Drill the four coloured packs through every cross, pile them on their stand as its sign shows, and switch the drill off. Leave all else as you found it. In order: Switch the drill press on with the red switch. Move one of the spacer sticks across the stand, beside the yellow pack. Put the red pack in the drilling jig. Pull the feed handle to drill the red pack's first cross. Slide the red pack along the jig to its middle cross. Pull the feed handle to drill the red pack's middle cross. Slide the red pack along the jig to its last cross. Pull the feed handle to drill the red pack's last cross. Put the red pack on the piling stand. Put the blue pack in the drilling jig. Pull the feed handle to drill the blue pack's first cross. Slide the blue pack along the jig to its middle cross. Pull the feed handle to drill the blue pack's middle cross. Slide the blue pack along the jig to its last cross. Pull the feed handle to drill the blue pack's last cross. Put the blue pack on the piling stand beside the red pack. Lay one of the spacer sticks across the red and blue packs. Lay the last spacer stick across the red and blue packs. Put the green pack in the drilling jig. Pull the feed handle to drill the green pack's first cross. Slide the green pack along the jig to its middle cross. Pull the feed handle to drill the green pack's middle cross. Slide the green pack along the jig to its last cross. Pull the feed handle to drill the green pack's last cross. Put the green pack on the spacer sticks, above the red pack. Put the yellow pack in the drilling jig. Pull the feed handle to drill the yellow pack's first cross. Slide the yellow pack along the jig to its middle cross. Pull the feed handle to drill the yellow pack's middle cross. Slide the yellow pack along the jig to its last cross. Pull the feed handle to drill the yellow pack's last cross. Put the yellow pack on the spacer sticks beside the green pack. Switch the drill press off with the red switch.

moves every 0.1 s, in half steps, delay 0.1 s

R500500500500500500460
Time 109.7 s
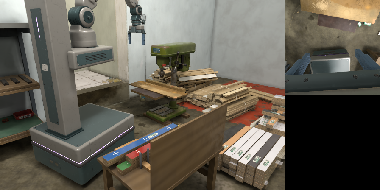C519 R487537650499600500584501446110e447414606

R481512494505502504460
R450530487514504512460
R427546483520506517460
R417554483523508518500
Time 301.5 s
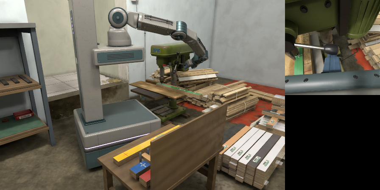C519 R588588685459555573587500549000e556510592

R502486503
hold
R501488504
hold
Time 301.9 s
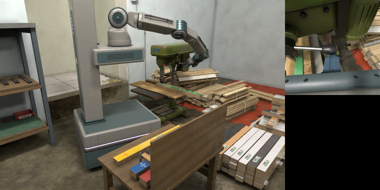C519 R588587685459555573587500548000e556510592

hold
hold
R485524494
R467558480
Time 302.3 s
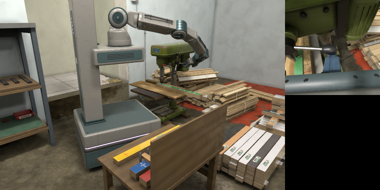C519 R588587685459555573587500548000e556510592

R441578465
R423562455
R404534449
R395502447
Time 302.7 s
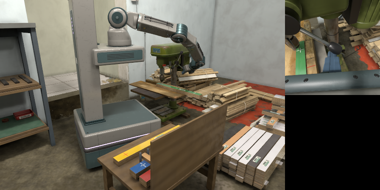C519 R578603676461555573588500547000e555515579

R393466451
R412454443
R435446454
R459444459
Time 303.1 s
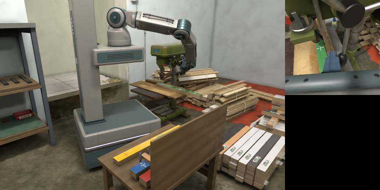C519 R560599667460555573588500548000e555508565

R487444457
R513446445
R543472430496508498500e489452453
R553504427490516500500
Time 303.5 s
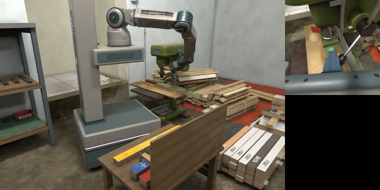C519 R556588658460555573588500548000e554498554

R565532423484524499500
R573548420482528499500
R575554421482530499500
R575554421482530499500
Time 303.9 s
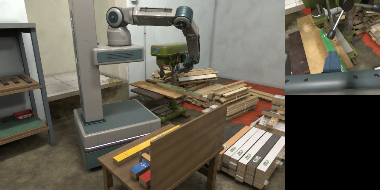C519 R569593642471562573594503534000e552494547

R576554418482530499500
R576554418480530500500
R576554418479532498500
R576554418480532497500
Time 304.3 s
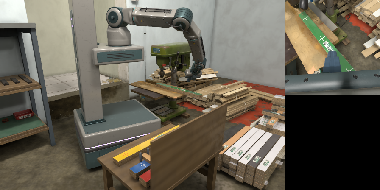C519 R584604625486571569599507513000e551496544

R575554416480530497500
R573556420482528499500
R561556434482526499500
R542558453487520500500
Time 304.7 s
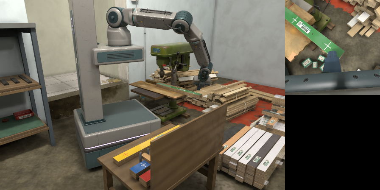C519 R602617607503581559599506488000e551502546

R515556486492512499500
R486552518
R457532550
R441512567
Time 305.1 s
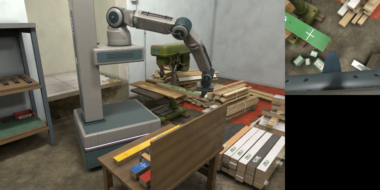C519 R604627604507584554598505480000e551508549

R429500579
R427498583
R427498583
R430498580
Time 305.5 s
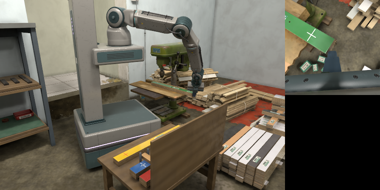C519 R591628619507584554598504480000e553506552

R435498574
R446498561
R465500536
R485494514
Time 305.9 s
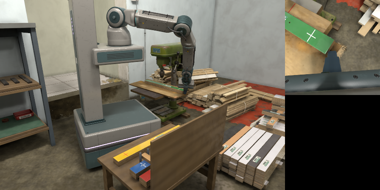C519 R578628634507584554598504480000e555505559

R494460499503494500500
R492422499504488499500
R486398508508480497500
R481392522510472497500
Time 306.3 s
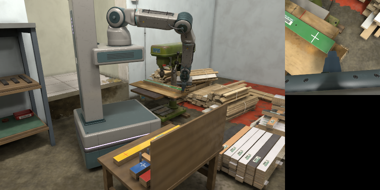C519 R575620635505583555599504484000e555498558

R480388527512468496500
R480390530512466496500e492420493
R482402526510470497500e492430499
R484418522509474498500
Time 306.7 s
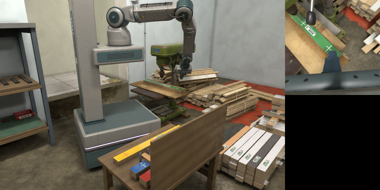C519 R571598640496579561600501505000e554482555

R491450512
R496482505503494500500
hold
R500502500500500500500
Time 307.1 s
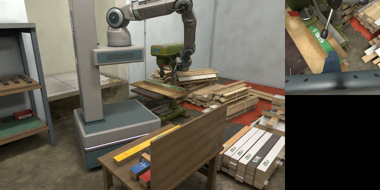C519 R569586643489577563598500517000e553474555

R500500500
hold
hold
hold
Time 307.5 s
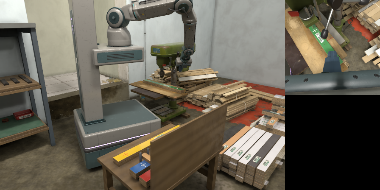C519 R569587643489577563598500517000e553474555

hold
hold
hold
hold
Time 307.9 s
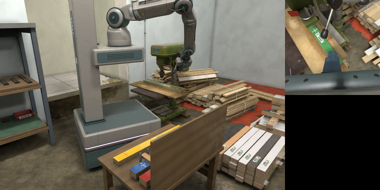C519 R569587643489577563598500517000e553474555

hold
R485498516511488504500
R470496533520476507500
R462496539526470508500
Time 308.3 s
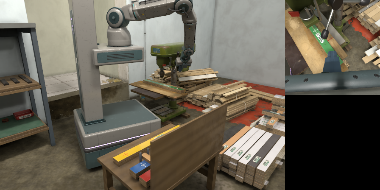C519 R568587644486575565598501520000e553476554

R462496539526470508500
R460500543524470509500
R458506547523472510500
R464522552516482505500
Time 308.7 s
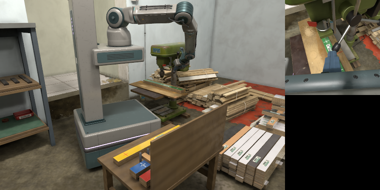C519 R560586653467561572591501541000e554490552

R477540552510492503500
R505552549
R533560543500500500500
R554558545
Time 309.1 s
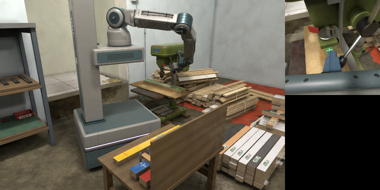C519 R555593663459554574587500549000e555503559

R561548547
R559530541
R548516531
R544506525
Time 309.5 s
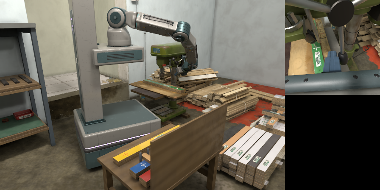C519 R566602672459554573587500549000e555513572

R548502524
R549496528
R546490531
R547484529
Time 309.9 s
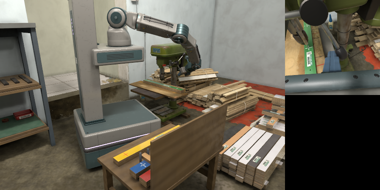C519 R574602676458554573587500549000e555516581

R547480529
R546476528
R545472526
R544468525
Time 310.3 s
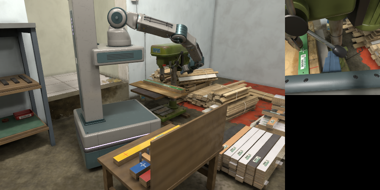C519 R580598680458554573587500550000e555516587

R535464524
R527462520
R523464518
R521464514
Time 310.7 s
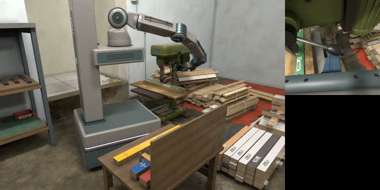C519 R585593684458555573587500550000e555514591

R520464513
R518464511
R513464510
R509470508
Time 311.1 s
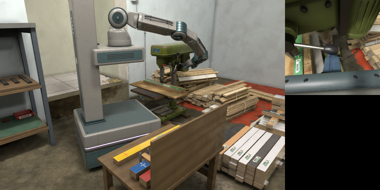C519 R588589685459555573587500549000e555512592

hold
hold
hold
hold
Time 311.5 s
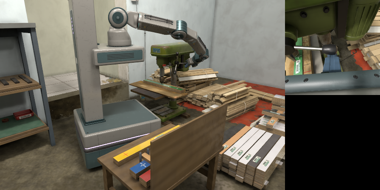C519 R588587685459555573587500549000e556511592

R486524495
R470558483
R444576465
R427560457
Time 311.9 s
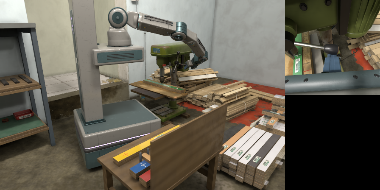C519 R586593683460555573588500548000e555514590

R407536450
R396506448
R393470451
R397440457
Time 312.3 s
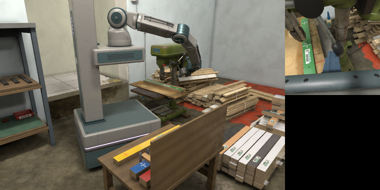C519 R572605671461556573588500547000e555515574

R417422473
R442416489
R478442467
R503450450501500502500
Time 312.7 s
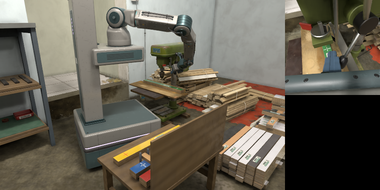C519 R554592663459555573587500549000e555501558

R530474440496508498500
R535502441492516499500
R540534450486526498500
R540554457483532498500
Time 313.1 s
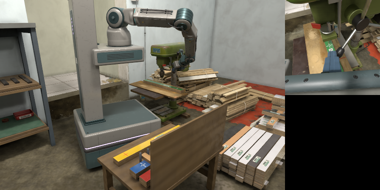C519 R559588653464557574590501544000e553496551

R540564460480534497500
R540564460479534496500
R538566461479534496500
R539566458479534496500
